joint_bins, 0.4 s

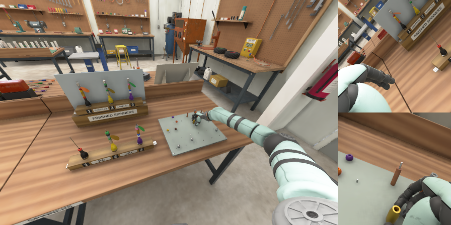R joints 45 65 -44 67 101 -40 27, 614 -406 4, 7 41 -91, 98 -18 0, 14, tips 14 20 90, 14 58 91, 6 37 62. L joints -35 84 81 132 131 -105 64, 308 400 318, 0 0 -100, -100 0 0, 81, tips 13 10 103, 18 -89 104, 3 -90 105. Torso joints 226. Base. Head -20 32. Camera 153 -31 549, 71 -29 -63, -34 -94 5

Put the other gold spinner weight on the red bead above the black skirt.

128 128 128 128 128 128 128 22 128 132 128 128 124 128 128 128 128 128 128 128 128 128 128 128 255 128 128 128 128 128 128 128 128 128 128 128 128 128 128 128
